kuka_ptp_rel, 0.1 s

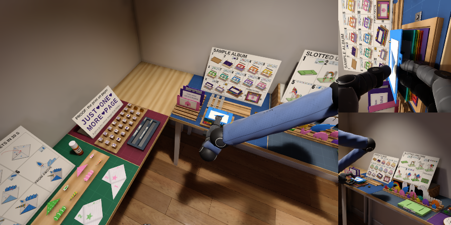R joints 78 33 -131 116 -29 -104 -18, 734 -220 846, 91 -31 -26, -25 9 -96, 15, tips 0 -18 177, 15 19 178, -15 20 178. Torso joints 774. Base. Camera 134 1 1588, 66 6 -75, 9 -100 0

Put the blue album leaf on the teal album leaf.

PTP_REL {A1 -0.54, A2 0.34, A3 0.66, A4 1.03, A5 0.19, A6 -1.11, A7 -0.81}
GRIP(20.0)
